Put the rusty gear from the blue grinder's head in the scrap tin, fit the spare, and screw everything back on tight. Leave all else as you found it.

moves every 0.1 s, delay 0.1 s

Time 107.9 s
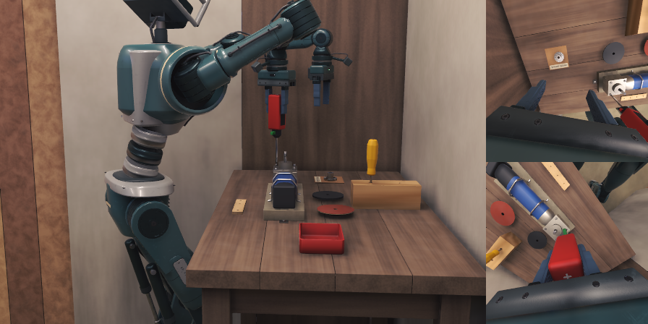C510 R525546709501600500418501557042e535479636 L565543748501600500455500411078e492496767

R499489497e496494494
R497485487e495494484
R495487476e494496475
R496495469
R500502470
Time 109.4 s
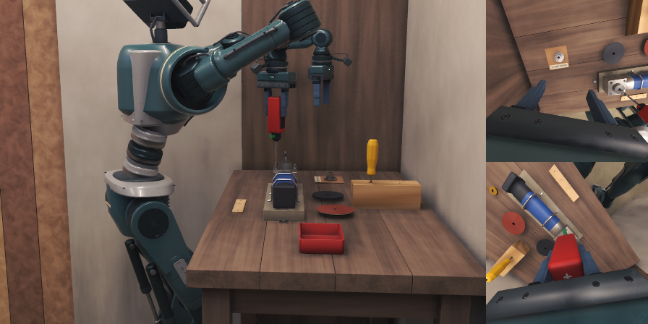C510 R524547695500600500418500557042e533481621 L565543748501600500455500411078e492496766

hold
hold
hold
hold
hold
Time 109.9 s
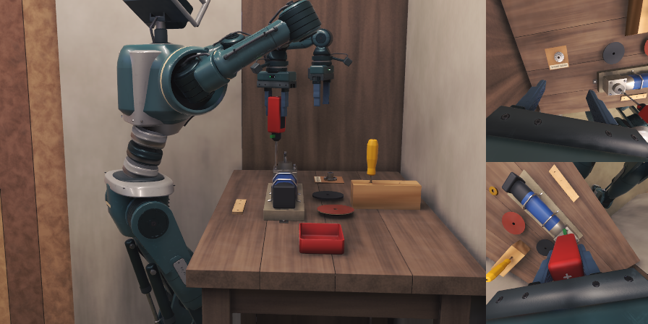C510 R524547695500600500418500557042e533481621 L565544748501600500455500411078e492496767

hold
hold
R501509500
hold
R501509500
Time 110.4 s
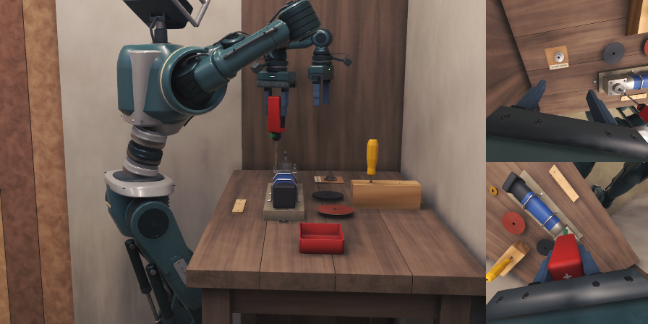C510 R524546695500600500418500557042e533481621 L564543748501600500455500411078e492496766

hold
hold
R501509500
hold
hold
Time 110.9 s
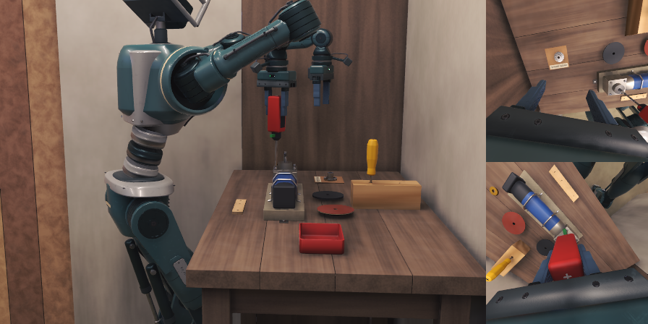C510 R524546695500600500418500557042e533480621 L564543748501600500455500411078e492496766

hold
hold
hold
hold
hold
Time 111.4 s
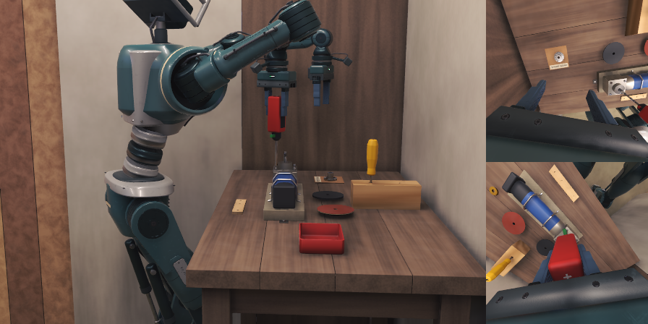C510 R524546695500600500418500557042e533481621 L565543748501600500455500411078e492496766

hold
hold
hold
hold
hold
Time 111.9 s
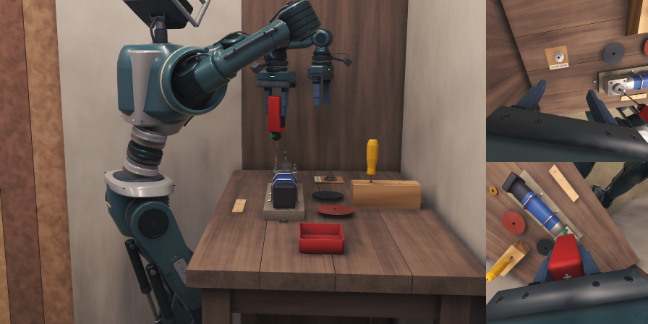C510 R524546695500600500418500557042e533481621 L565543748501600500455500411078e492496766

hold
hold
hold
hold
hold
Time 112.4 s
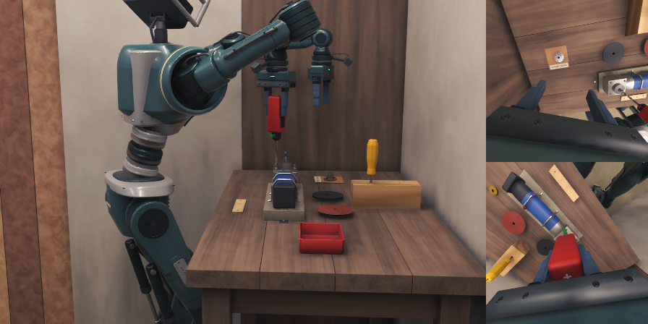C510 R524546695500600500418500557042e533481621 L565543748501600500455500411078e492496766

hold
hold
R500498500
R500489500
R500487500
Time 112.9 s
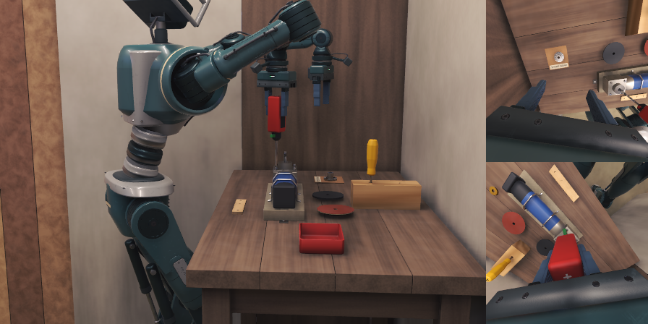C510 R524546695500600500418500557042e533481621 L565544748501600500455500411078e492496766

hold
hold
hold
R501487500500498500500
R502472500500496500500e493490497
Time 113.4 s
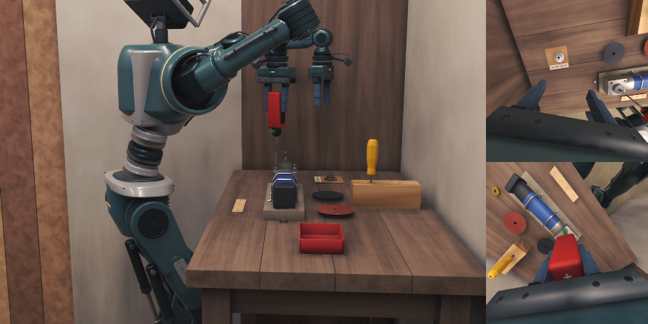C510 R524543695500600500418500557042e533480621 L565544748500600500455500411078e492496766

R506458498500495500500e490487495
R512451496500494500500e491488495
R523451493500494500500e493493494
R533459490500494499500e496498494
R544472487500494500500e500504494
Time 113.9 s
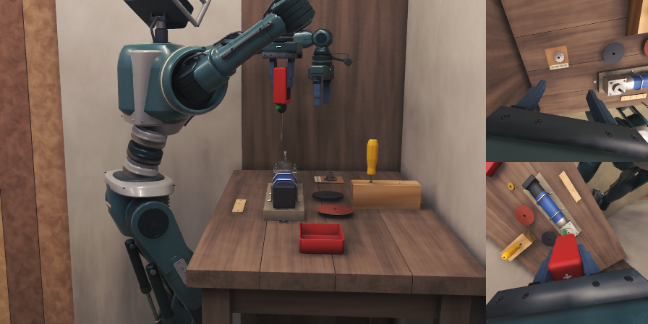C510 R529523693500600500413500549042e529475618 L565544748501600500455500411078e492496766

R551484485500494500500e504507495
R554494484500494500500e506510497
R555498483500494499500e507510500
R555500483500494499500e507510503
R554500484500493499500e507508507
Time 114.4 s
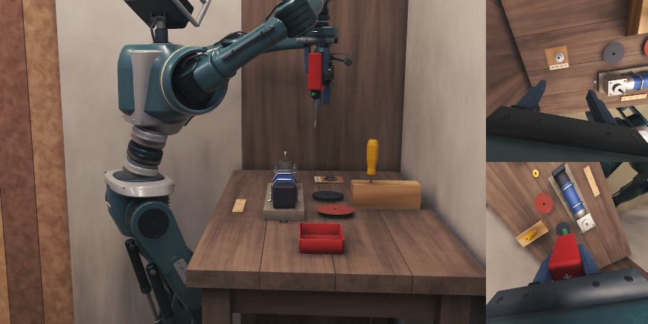C510 R555515685499600501408499539042e531478617 L565544748500600500455500411078e492496767

R555501484500493499500e508507512
R555500484500494499500e509506517
R556501484500494499500e509506522
R555502485500494499500
R553508485499494499500
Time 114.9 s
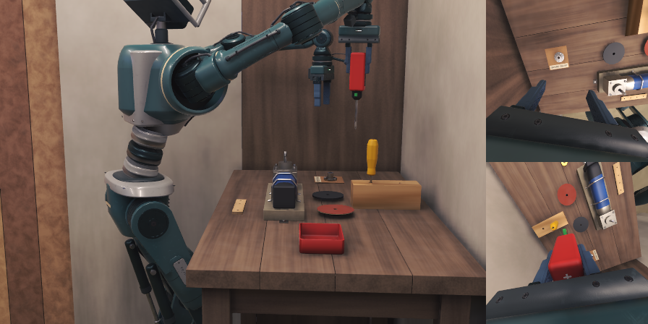C510 R583515677499600501404499528042e535482624 L565544748501600500455500411078e492496766

R551517486499494499500
R544530488500493498500
R535541491500493498500
R524549494499494499500
R516552497499494499500
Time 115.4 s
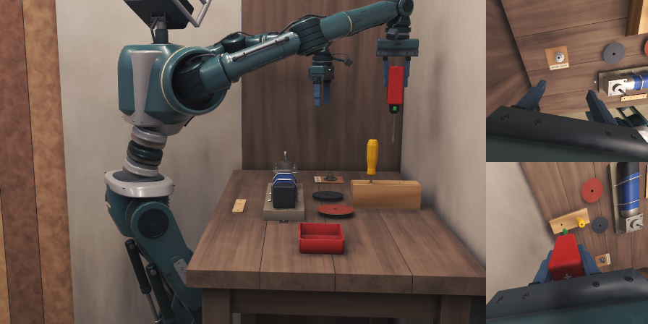C510 R607526670500600501401499517042e541491640 L565544748500600500455500411078e492496766

R508545499500494499500
R503533500500495500500
R500518501500497500500
hold
hold
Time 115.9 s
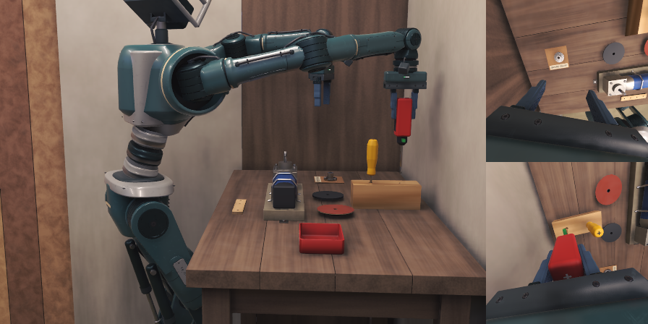C510 R611547669500600500400500508042e544500638 L565544748500600500455500411078e492496766

hold
hold
hold
R500506500
R500513499
R500515499
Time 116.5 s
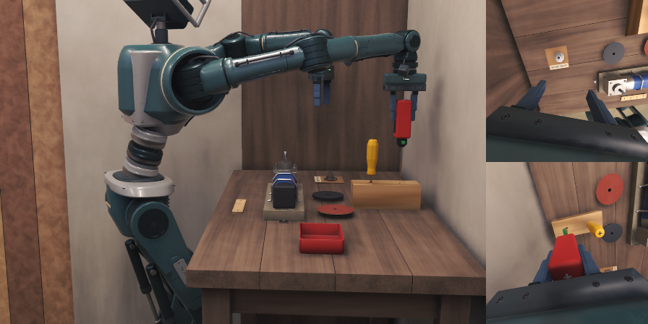C510 R611548669500600500400500508042e544500637 L565544748500600500455500411078e492496766

R500511500
R499509500
R499507500
R500504500
hold
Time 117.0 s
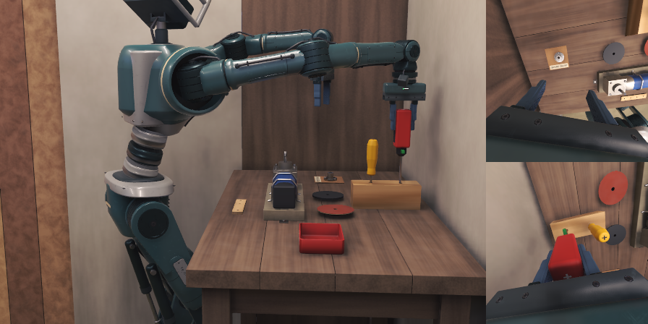C510 R611555669500600500400500508042e544503635 L565544748500600500455500411078e492496766

hold
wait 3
R499498500
hold
hold
hold
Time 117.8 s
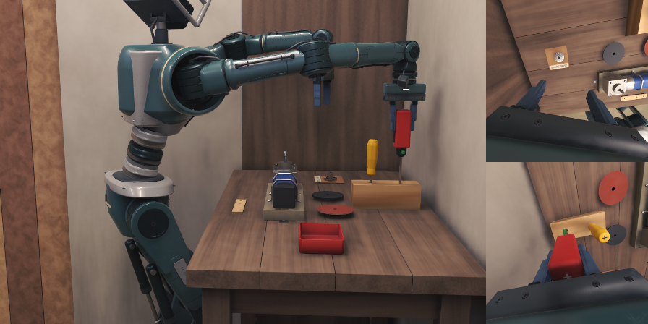C510 R611555669500600500400500508042e544503635 L565544748500600500455500411078e492496766

R500509500
R500519500
R499527500
R500526500
R499521500
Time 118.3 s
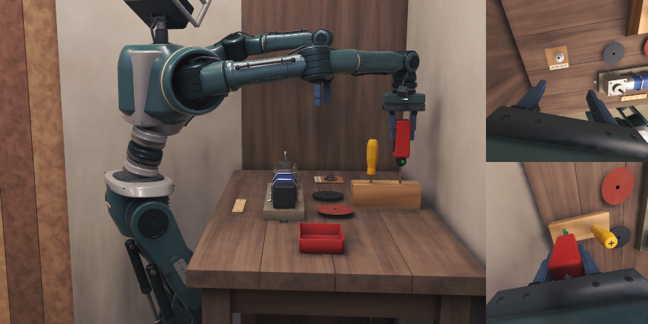C510 R611563669500600500400500508042e544506634 L565544748500600500455500411078e492496766

R500513500
R499506500
hold
hold
hold
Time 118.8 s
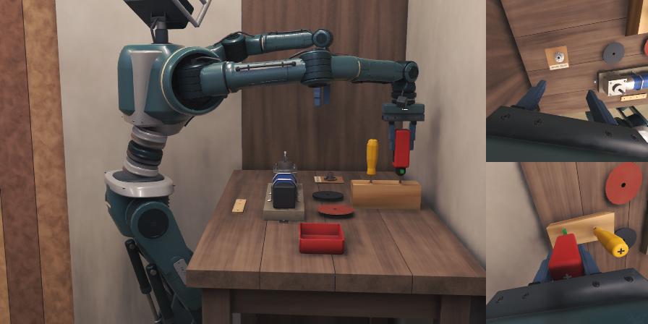C510 R611569668500600500400500508042e545509633 L565544748500600500455500411078e492496766

R500499501500500500520
hold
hold
hold
hold
hold
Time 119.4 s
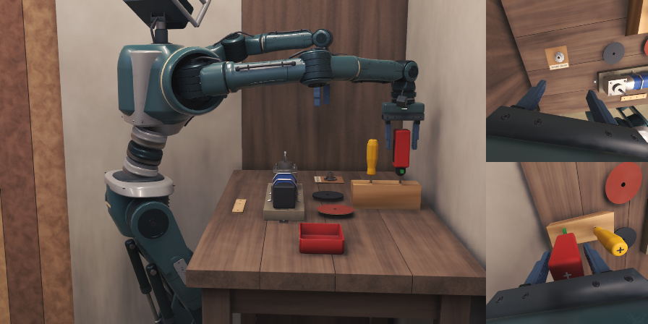C510 R611568669501600500400501508062e545509633 L565544748500600500455500411078e492496766

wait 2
R500488499
R500475499
R499460500500499500500
R496456501500497501460
R487464503500491500460e495478491
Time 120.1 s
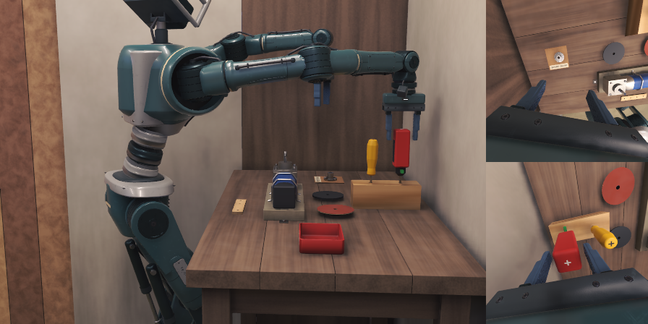C510 R611559668500600500400500507062e544505634 L565544748500600500455500411078e492496766

R476480506500484500460
R469490507500481500465
R468494507500481500500
R468497508500480500500
R468498508500480500500
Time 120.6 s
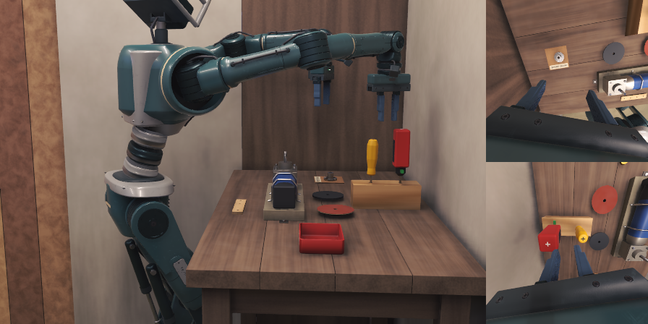C510 R599548671501600500402501481023e541498624 L565544748500600500455500411078e492496766

R467499508500481501500
R467499508500481501500
R467500508500481501500
R468501508500481500500
R468501508500481500500
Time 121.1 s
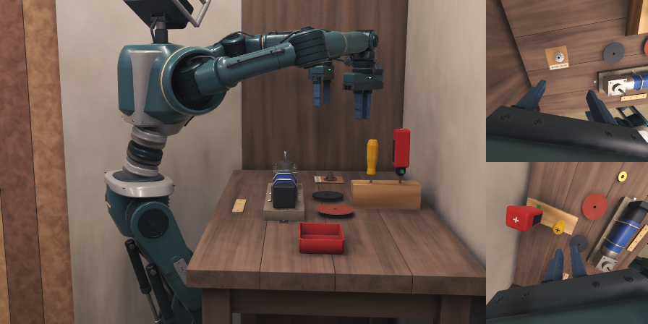C510 R582547676500600500415500448015e538497615 L565544748500600500455500411078e492496766

R467501509500480500500
R467501508500481500500e496497493
R468502508500481501500e497497495
R468503508500481501500e498498496
R467504508500481500500
